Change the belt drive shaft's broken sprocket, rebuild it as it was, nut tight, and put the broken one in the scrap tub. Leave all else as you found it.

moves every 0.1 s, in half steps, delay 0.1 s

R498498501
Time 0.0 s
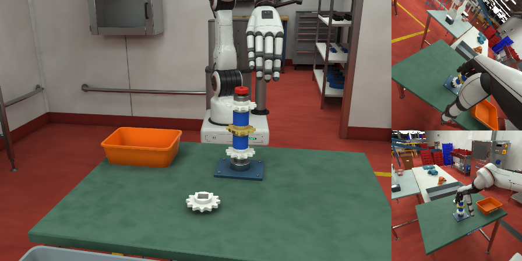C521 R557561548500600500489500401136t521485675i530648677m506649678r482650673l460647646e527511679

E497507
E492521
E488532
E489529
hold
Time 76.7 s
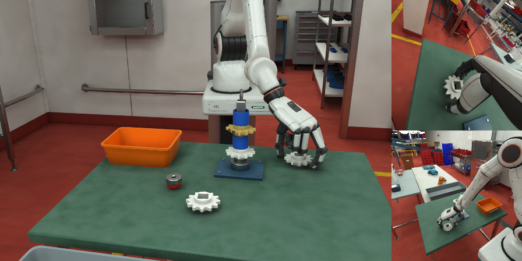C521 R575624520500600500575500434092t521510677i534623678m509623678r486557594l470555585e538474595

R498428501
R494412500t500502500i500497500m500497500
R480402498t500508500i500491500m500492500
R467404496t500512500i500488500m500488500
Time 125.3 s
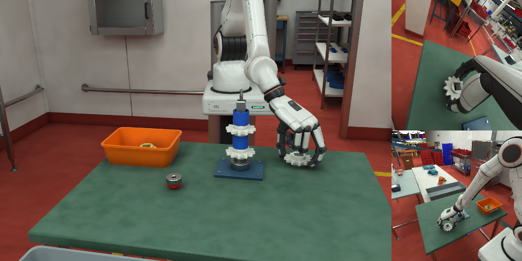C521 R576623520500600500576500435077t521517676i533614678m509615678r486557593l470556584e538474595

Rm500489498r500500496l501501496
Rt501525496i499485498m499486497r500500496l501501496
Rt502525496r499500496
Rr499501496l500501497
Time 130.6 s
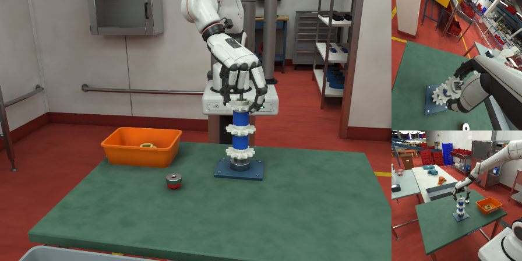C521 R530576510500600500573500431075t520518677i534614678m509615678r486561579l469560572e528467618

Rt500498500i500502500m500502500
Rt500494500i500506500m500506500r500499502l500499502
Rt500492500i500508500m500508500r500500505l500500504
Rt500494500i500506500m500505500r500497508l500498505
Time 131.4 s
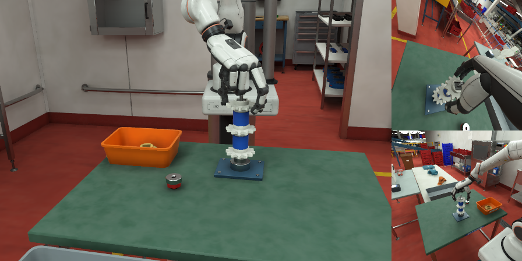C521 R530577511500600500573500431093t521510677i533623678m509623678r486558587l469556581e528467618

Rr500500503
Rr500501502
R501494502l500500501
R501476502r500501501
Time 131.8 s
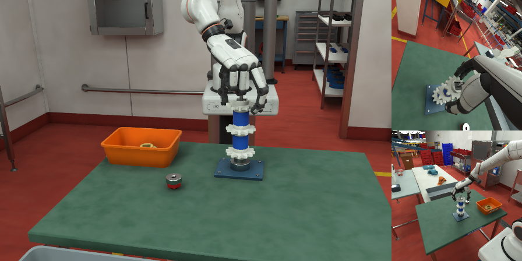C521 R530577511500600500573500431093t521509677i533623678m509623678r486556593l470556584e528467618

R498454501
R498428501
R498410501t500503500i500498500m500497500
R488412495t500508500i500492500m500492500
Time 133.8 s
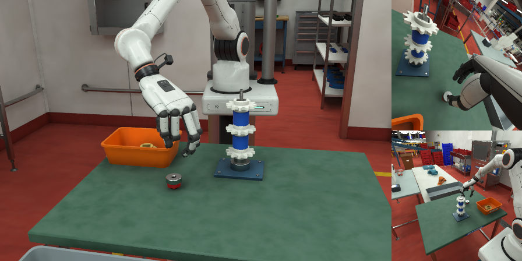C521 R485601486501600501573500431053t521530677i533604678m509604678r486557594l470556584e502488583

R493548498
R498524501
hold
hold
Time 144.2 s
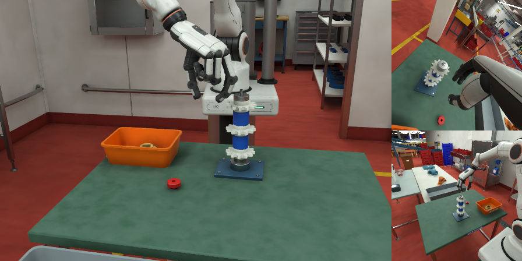C521 R507566498500600500593500463046t521533676i534600678m509600678r486557594l469555585e515476596

R447584473500468500500
R446584475501468502500
R448582474499470503500
R450578476499472503500
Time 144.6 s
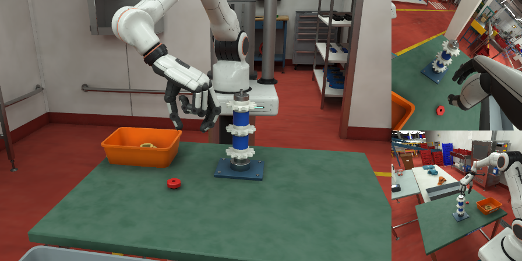C521 R494587491501600501600500490047t522532676i534600678m509600678r486557594l469555585e505491579

R454572479501472502500
R466554486498476501500
R478538490498482501500
R485538492499488503500
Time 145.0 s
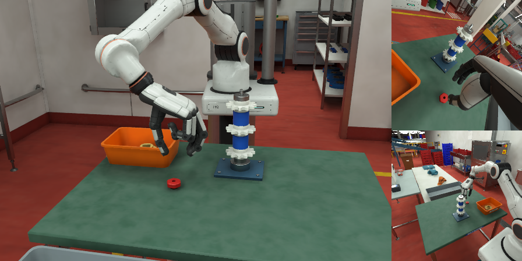C521 R485601486501600500599499510047t522532676i534600678m509600678r486557594l469555585e497508567

R487548492
R490548495
R494538500
R499520503
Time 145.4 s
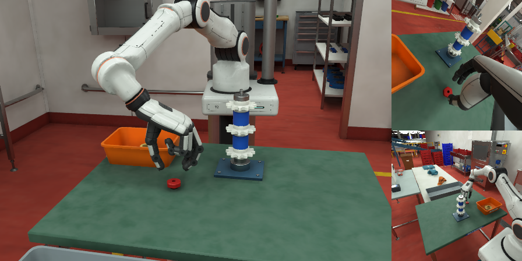C521 R482610484500600500599500514047t522532676i534600678m509600678r486557594l469555585e495517563

R501504502
hold
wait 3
R503498501
R503498503
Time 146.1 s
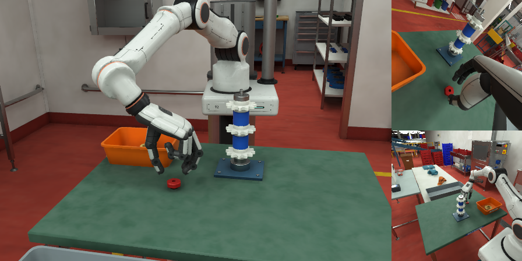C521 R482613484500600500599500514047t522532676i534600678m509600678r486557594l469555585e495518562

hold
hold
hold
R501512502500496500500
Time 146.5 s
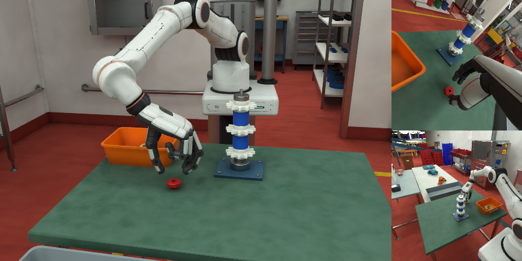C521 R482613484500600500599500514047t522532676i534600678m509600678r486557594l469555585e495518562

R501528502
R501540502
R501538502500498500500
R501530502
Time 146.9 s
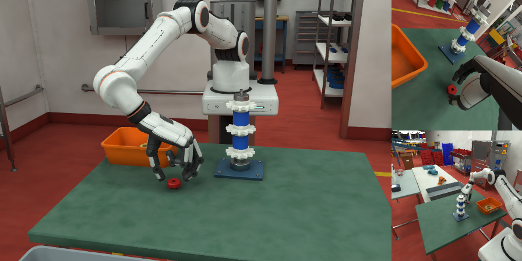C521 R482620484500600500599500516047t522532676i534600678m509600678r486557594l469555585e494521561

R501522502
R501510502
hold
hold
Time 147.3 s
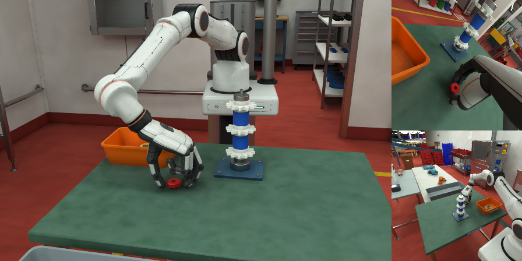C521 R482624484500600500599500516047t522532676i534600678m509600678r486557594l469555585e494524560

Rt500502500i500496500m500497500
Rt500504500i500494500m500495500
Rt500504500i500494500m500495500
Rt500504501i500494500m500495500
Rt500503500i500494500m500495500
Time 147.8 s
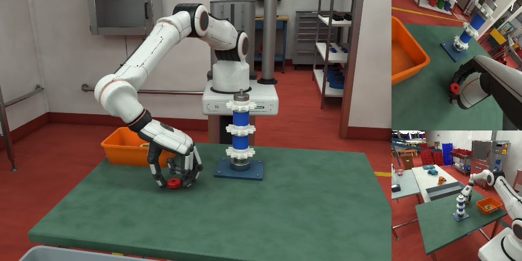C521 R482624484500600500599500516039t522536676i534595678m509596678r486557594l469555585e494524560

Rt500504500i500494500m500495500
Rt500500499i500499500m500499500
Rt501513497i499494498m500496498r500500498l501501498
Rt502526493i498488496m500490496r500500496l501501496
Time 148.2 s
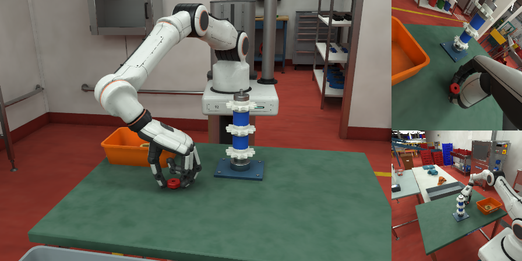C521 R482624484500600500599500516034t521536677i534591679m509592678r486557594l469555585e494524560

Rt503534490i498483495m499485494r500500496
Ri498483495r500500496l501501496
Rt503532490i497483494m499485494r500500496l501501496
Rr500501496
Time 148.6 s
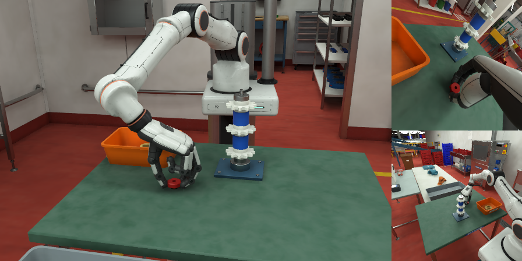C521 R482624484500600500599500516031t521539676i534590678m508591678r486557589l470556580e494524560

Rr500501496l500501497
Rr500501496l500501497
hold
Rr500501496l500501497
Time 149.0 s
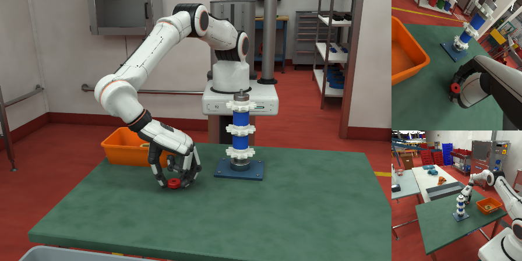C521 R482624484500600500599500516031t521539676i534590678m508591678r486558585l470558576e494524560

R501494502
R501478502
R501456502500502500500r499502499l500501499
R506430505
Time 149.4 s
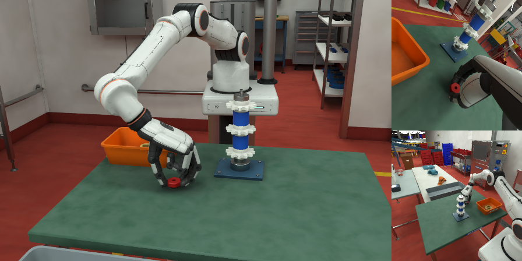C521 R482622484500600500599500516031t521539676i534590678m508591678r486558581l469559573e494523560

R513412508
R523402514r500502499
R531402518
R535402518502498499500
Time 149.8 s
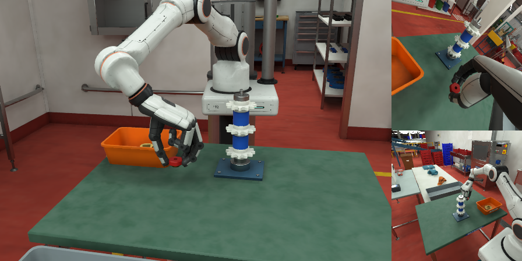C521 R484605486500600499599500515031t521539676i534590678m508591678r486560580l469560572e497512565

R535404518
R535404518502498499500
R533404519
R533404519
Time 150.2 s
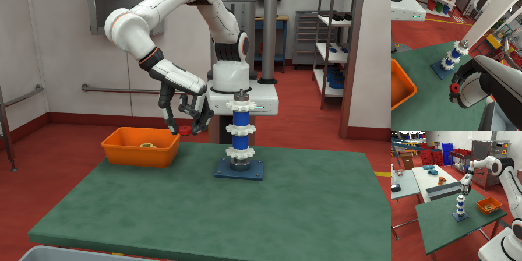C521 R492584490500600499599501517031t521539676i534590678m508591678r486561579l469560572e503499571

R536404520
R545408524502498499500
R555416529502496499500
R568436535502492499500
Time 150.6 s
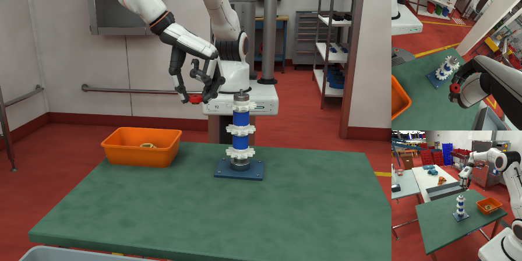C521 R500563494500600499598501517031t521539676i534590678m508591678r486561579l469560572e508489578

R580452542502488499500
R586474546502484499500
R590488547501482497500
R580500542501484497500
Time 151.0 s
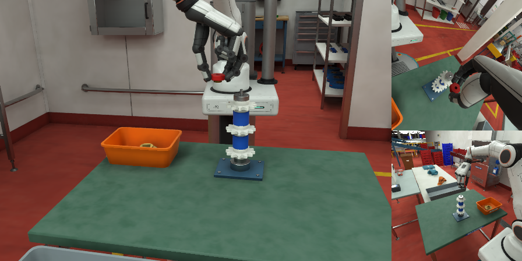C521 R513553501499600499597501524031t521539676i534590678m508591678r486561579l469560572e517480587

R563510535502488499500
R538522521504492499500
R520528510501494497500
R506520505
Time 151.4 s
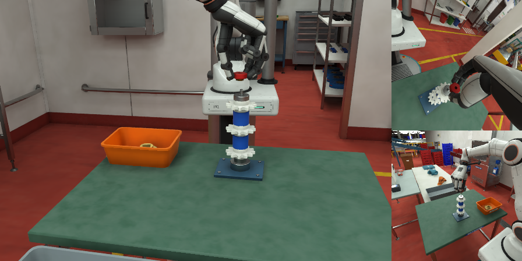C521 R529555509499600500594501534031t521539676i534590678m508591678r486561579l469560572e523476593

R501506504
hold
hold
hold
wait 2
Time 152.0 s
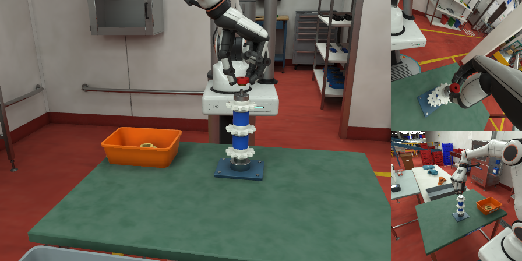C521 R530558510500600500593500536031t521539676i534590678m508591678r486561579l469560572e523476592

R497498505
hold
hold
hold
R499508503
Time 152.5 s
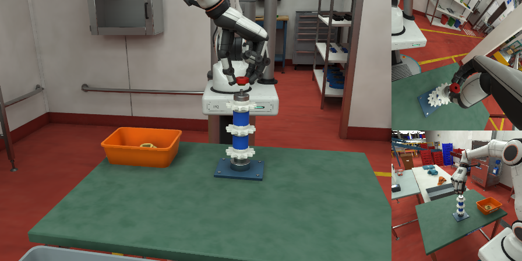C521 R530558510500600500593500536031t521539676i534590678m508591678r486561579l469560572e523476592

R499516503
R499518504
R501516504
R501514502500500500500
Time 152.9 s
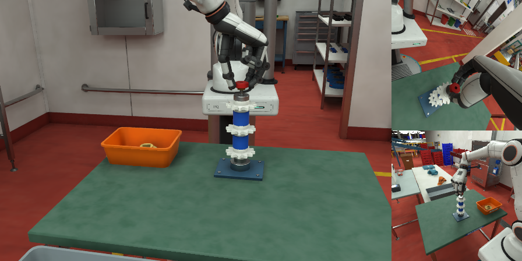C521 R530562510500600500593500536031t521539676i534590678m508591678r486561579l469560572e523476592

R499512503
R499506503
hold
hold
R499500503500540500500
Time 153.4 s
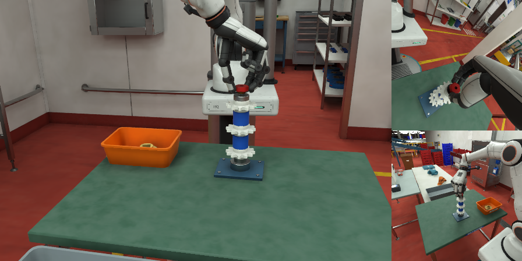C521 R530564510500600500593500536031t521539676i534590678m508591678r486561579l469560572e523477591

R499500503500580500500
R499500504498598501500
R499500504496600501500t505533490
R499500504496596499500
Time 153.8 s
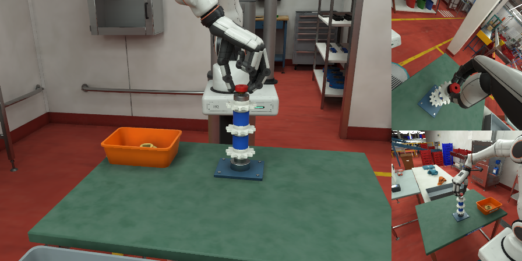C521 R530564510500600502599501488030t520539676i534590678m508591677r486561579l469560572e524471603

R497500505496590499500
R497500505496584501500
R499498504496572501500
R499498504496560501500
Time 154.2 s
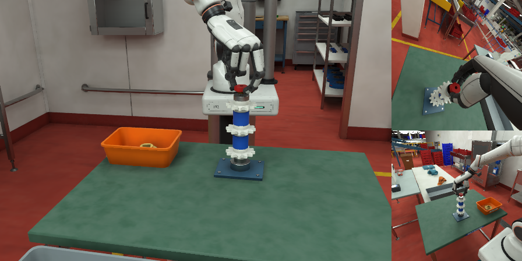C521 R530564510500600501575501434030t520539676i534590678m508592678r486561579l469560572e529466623

R499500504499554503500
R497500505499552503500
R499500504498548501500
R499500504498542501500
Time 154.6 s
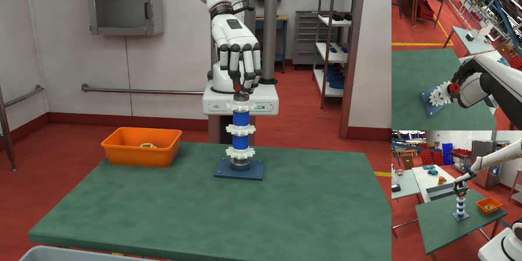C521 R530564510500600501534501406030t521540676i534591678m508592678r486561579l469560572e533465634

R499500504499538503500
R499500504501538502500
R499498504500538500500
R499500504500538500500
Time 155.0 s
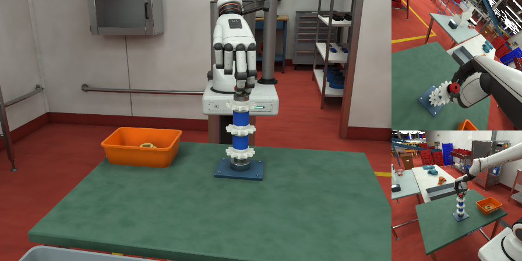C521 R530564510500600500503500400030t522540676i534591678m508592678r486561579l469560572e533465639

R501500504501538502500
R501500504501540502500
R499500504501542502500t504531490i497481494m500483493
R499500504501542502500
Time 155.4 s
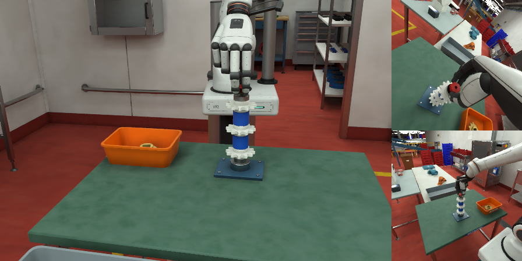C521 R530564510501600500475500403030t522540676i534591678m508592678r486561579l469560572e533465640

R501500504500540500500
R501500504502546499500
R501500504503564501500
R501500504501580502500
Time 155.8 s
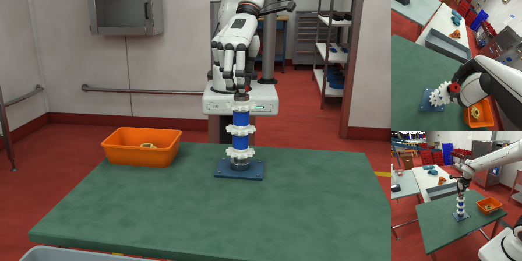C521 R530564510501600500445500416030t522540676i534591678m509592678r486561579l469560572e532465637

R501500504501590502500
R501500502503598501500
R499500503502602499500
R499500504502608499500
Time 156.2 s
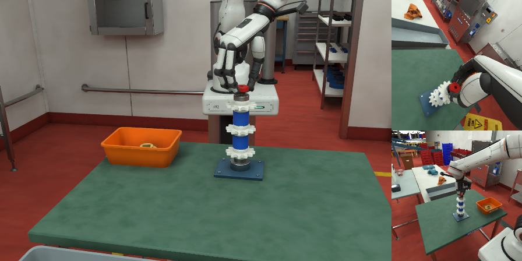C521 R530564510500600499406500467031t523540677i534591678m509592678r486561579l469560572e536466621

R499500504502610499500
R499500503504610499500
R499500504504610499500
R499500504502608499500
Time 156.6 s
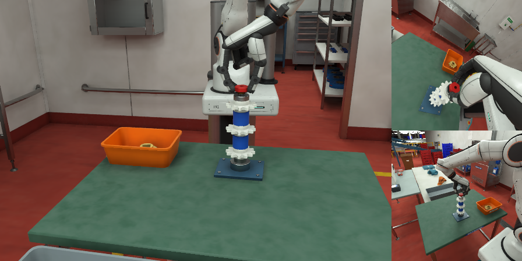C521 R530564510500600499412500548031t523540677i534591678m509591678r486561579l469560572e541474597

R499500504501610497500
R497500505501610497500
R497502505501604497500
R499502504501598497500t501532489m499486494
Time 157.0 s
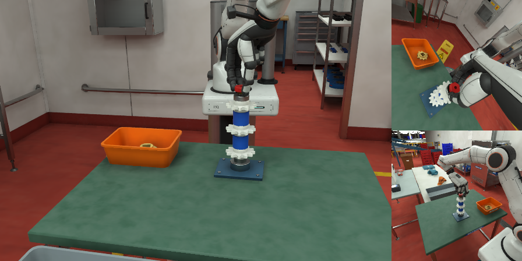C521 R530564510499600499466500594031t524539677i534591678m509591677r486561579l469560572e536483581

R499500504499592496500t500523493i498487496m500490496
R499500504499588496500t500507498i499497499m500497499
R499500504499584496500t501500500i500501500m500501500
R499500503497564499500t502500500i500502500
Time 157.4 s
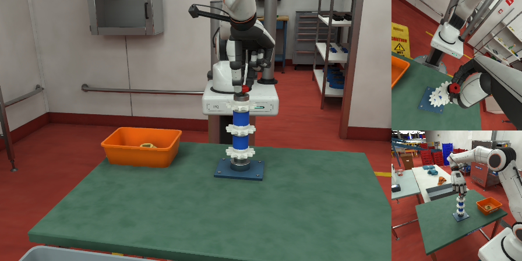C521 R530564510499600501546500589032t522538677i534590678m509591677r486561579l469560572e528484579

R499500503497532499500t502499500i500503500m500502500
Rt501499500i500503500m500502500
Rt500495500i500507500m500506500r500499502l500499502
Rt499496500r500498506l501497504
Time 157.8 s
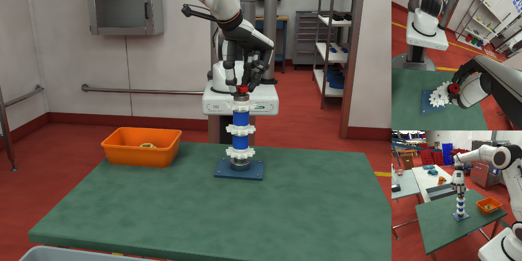C521 R530564510499600501570500571037t523535677i534593678m509593678r486561579l469560572e525482582

Rt498499500r500495507l501497508
R499498503499494498500r500498508l501499504
R498496501499478498500m500501500l500500502
R498496501500460500500r500500506l500500502
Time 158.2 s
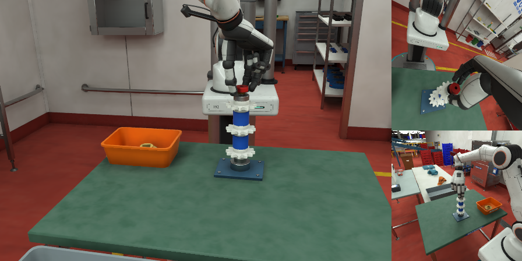C521 R530564510500600500569500573045t522533677i534599678m509599678r486557587l469557579e525482582

R498498501501438502500r500500503
R501498502501420502500r500500503l501500502
R503498501501408502500r500500502l501500502
R501498502501402502500l501500502
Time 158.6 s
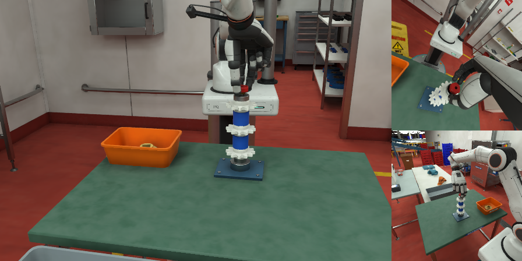C521 R530564510501600500532500595045t522533677i534599678m509599678r486557592l469557581e529485579

R501498502501398502500
R499498503501396504500l500499502
R499498503501394504500
R501496502501394502500
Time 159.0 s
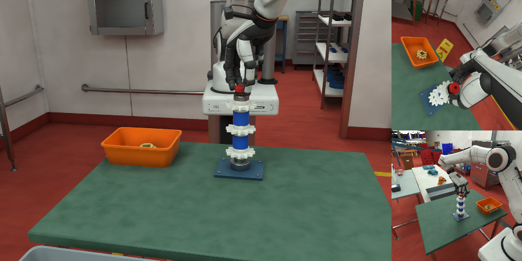C521 R530564510501600500457501590045t522533677i534599678m509599678r486557594l470556583e538481583

R501496502499394503500
R499496503499392503500
R499496503499392503500
R501496502498394501500
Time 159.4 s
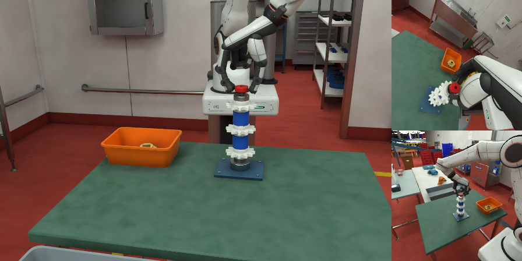C521 R530564510501600501405500532045t522534677i534599678m509599678r486557594l469556584e540472600

R501496504498396501500
R499496504498396501500
R499496503497404499500
R499496503497416499500
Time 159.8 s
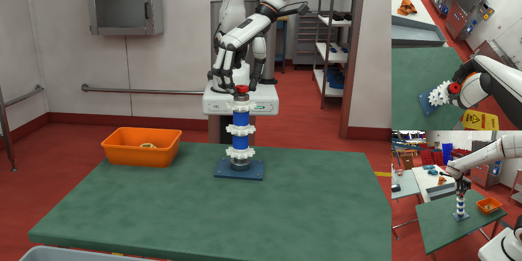C521 R530564510500600502411501455045t522534677i534599678m509599678r486557594l469556584e535466623

R499496503496424499500
R499496503496436499500
R499496503497450499500
R499496503497458499500
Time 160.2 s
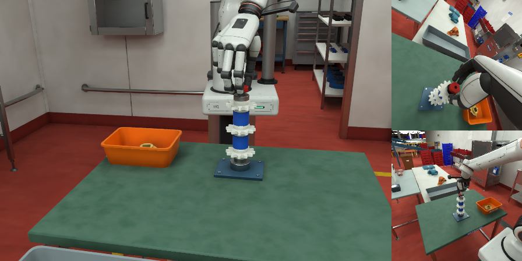C521 R530564510499600501450501413045t522534677i534599678m509599678r486557594l469556584e532465637

R498496501497460497500
R498498501497460497500
R496498501497460499500
R496498501500462500500
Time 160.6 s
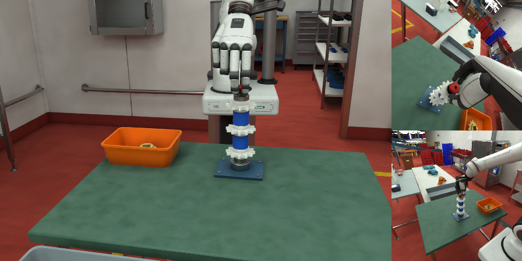C521 R530564510500600501480501402045t522534677i534599678m509599678r486557594l469556584e533465640

R498498501499464498500
R498498501499464498500
R498498501499462498500
R498498501499462498500
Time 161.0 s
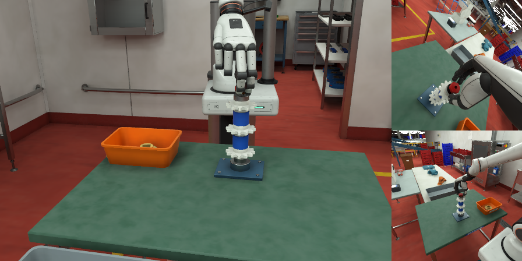C521 R530564510499600501509501400045t522534677i534599678m509599678r486557594l469556584e533465639

R498498501499458498500
R498500501499452498500
R497500499499450498500
R498500501499450498500
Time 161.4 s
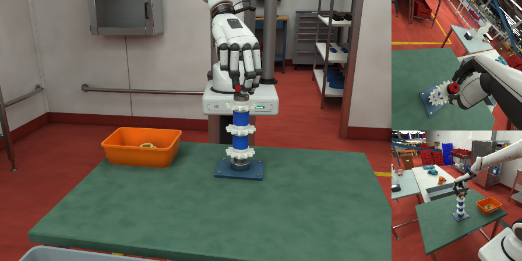C521 R530564510499600500540500409045t522534677i534599678m509599678r486557594l469556584e532465633

R498498501501442497500
R499500503501430497500
R498500501502420499500t500504500i500497500m500497500
R498500501502410499500t500506500i500495500m500495500
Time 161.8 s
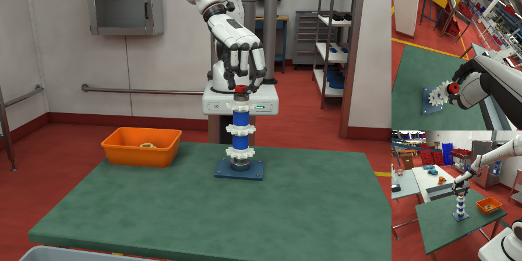C521 R530564510499600499572500430045t522534677i534599678m509599678r486557594l469556584e529466621

R498500501504410499500
R498502501506444498500t500505500i500495500m500495500
R501502502504482499500t500499500i500495500m500495500
Ri499500500m500495500
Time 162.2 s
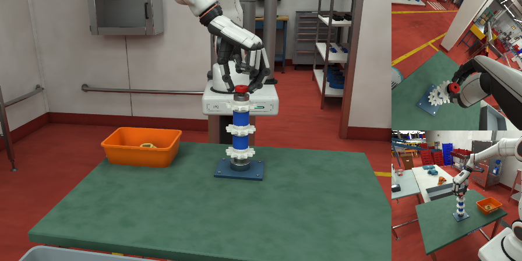C521 R530564509500600499599500488035t522538677i534594678m509594678r486557594l469556584e524471604

Rt501513497i499495499m500496499r500500498l501500499
Rt502526493i498490497m500492496r500500496l501501496
R497498503502506499500t503535489i498485495m499487494r500500496
R499498503502542499500r500500496l501501496
